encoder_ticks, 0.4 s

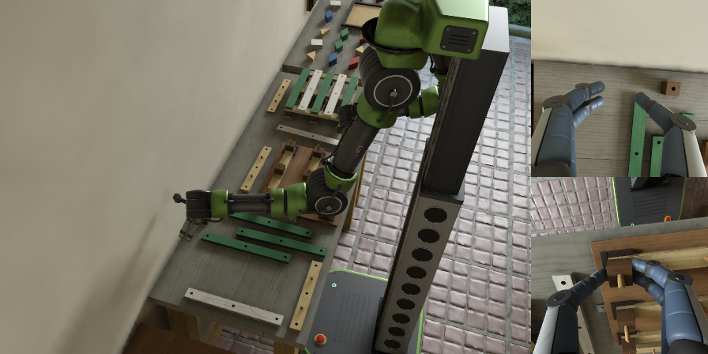R joints -10 -38 111 -37 -84 -69, 189 -263 896, 0 4 -100, 5 100 4, 31, tips 0 -24 144, 12 25 146, -12 25 146. L joints 16 10 78 44 -86 60, 583 271 956, 36 -2 -93, -5 -100 0, 42, tips 0 30 145, 12 -29 147, -12 -29 147. Torso joints 837. Base. Camera 56 1236 2231, 20 -68 -70, -96 -29 0
1932,1613,3308,1628,1093,1261,31,0,-24,144,12,25,146,-12,25,146,2233,2163,2932,2551,1074,2734,42,0,30,145,12,-29,147,-12,-29,147,837,0,0,2048

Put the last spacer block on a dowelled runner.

1936,1601,3388,1643,1017,1248,35,0,-26,145,12,26,146,-12,26,146,2233,2163,2933,2551,1074,2734,42,0,29,146,12,-29,147,-12,-29,147,837,0,0,2048
